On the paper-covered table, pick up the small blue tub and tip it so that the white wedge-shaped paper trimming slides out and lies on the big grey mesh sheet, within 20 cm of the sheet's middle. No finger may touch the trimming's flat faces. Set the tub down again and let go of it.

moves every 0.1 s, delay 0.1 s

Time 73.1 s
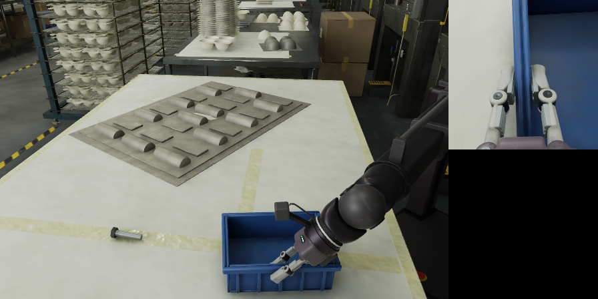C528 R519629371431573499498500600017e570593390

hold
hold
hold
R500499500500500501530
R502497500500500502500
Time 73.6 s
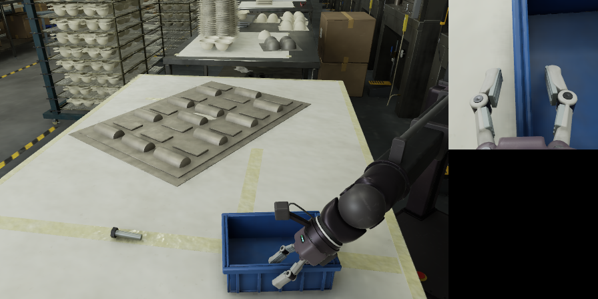C528 R519629371431573498498500600040e570593390

R507495500500500505500
R515490501500500508500
R523487501500500510500
R531485500500500511500
R536486501500500510500
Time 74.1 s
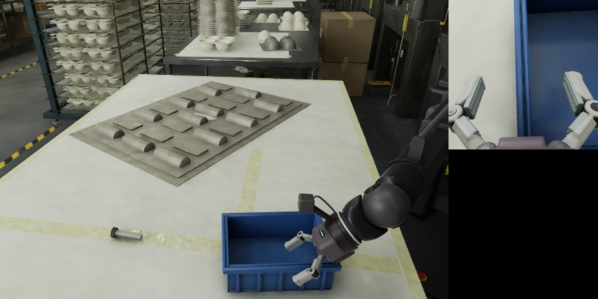C528 R527624371422563498498500600070e580593391

R540488501500500509500
R541490501500500507500
R541493501500500505500
R541495501500500504500
R540496501
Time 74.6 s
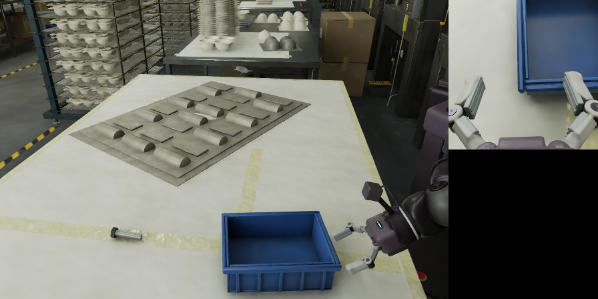C528 R549619372415552498498500600070e604593393

R534498500500500501500
R523500501
R513500500500500500500
R505500500
hold
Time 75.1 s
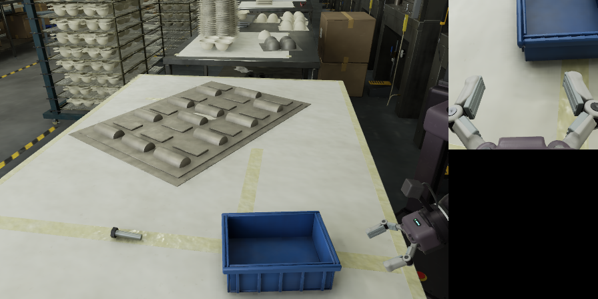C528 R563618372414550498498500600070e619593394

R500500500
hold
hold
hold
hold
